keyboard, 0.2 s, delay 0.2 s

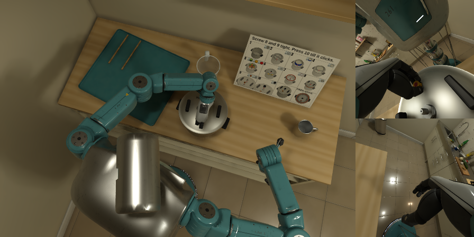R 303 1157 133, -16 95 26, 53 30 -79, 66, tips 15 6 124, 21 88 125, 4 88 125. L 47 1208 374, 0 100 0, 18 0 98, 13, tips 15 -31 124, 24 -59 125, 6 -61 125. Base. Camera 1395, -5 95 30, 100 5 0

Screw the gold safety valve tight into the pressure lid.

R> x1 L> x1 thumb 1 11 3 index 1 -6 2 middle 0 -8 3
